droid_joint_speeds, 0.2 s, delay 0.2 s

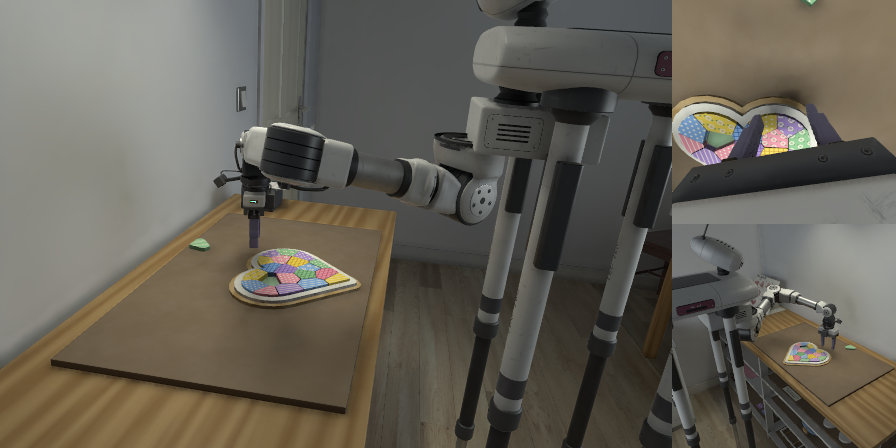R joints -41 104 95 111 79 81 -83, 691 -116 894, 0 1 -100, 26 -97 -1, 60. Torso joints 609. Base. Camera 344 952 1332, 13 -93 -33, -98 -16 7

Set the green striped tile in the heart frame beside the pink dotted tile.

[0.46, -0.18, 0.02, -0.95, 0.06, 0.17, 2.00, 0.45, 0.000, 0.000, 0.000, 0.00]
